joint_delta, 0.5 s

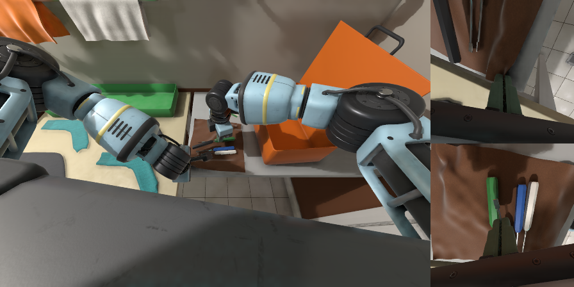R joints 112 0 -105 72 91 -75 133, 513 46 827, 0 -1 -100, -87 -49 1, 2. L joints 120 30 -129 132 47 -72 35, 385 152 798, 35 6 -93, -92 -17 -36, 2. Torso joints 415. Base. Head 9 57. Camera 178 11 1308, 53 9 -84, 16 -99 0

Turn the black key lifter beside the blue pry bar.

R504503486517505512650498 L502501501501500499500498 T499 E500500
